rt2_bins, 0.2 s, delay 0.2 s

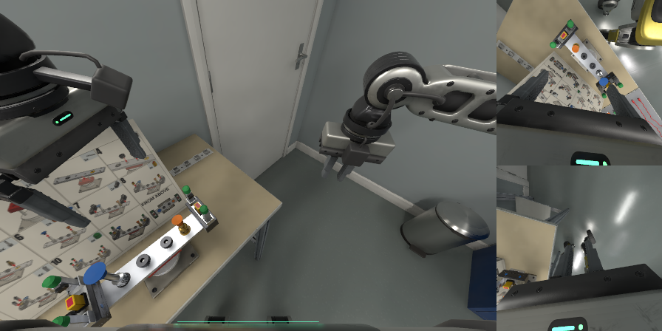R 361 -201 1052, 0 0 -100, -26 -96 0, 24. L 261 200 1162, 0 0 -100, -98 20 0, 110. Base. Head 0 49. Camera 118 0 1357, 66 0 -75, 0 -100 0

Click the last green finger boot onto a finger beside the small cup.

1 128 128 128 128 128 128 199 128 128 128 128 128 128 1 128 128 128 128 128
